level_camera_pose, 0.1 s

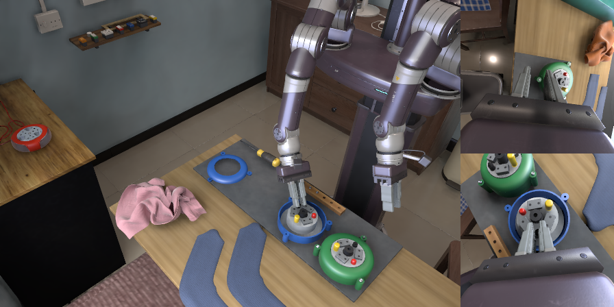R 216 898 776, 20 78 -59, -95 2 -30, 12. L 451 808 688, 11 85 -51, -75 -26 -61, 29. Base. Camera 976, 0 67 75, 100 0 0
R554724444520578441405502470012 L613702422511585449425474439029 B500500500

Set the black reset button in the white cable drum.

R554724444520579441405501470027
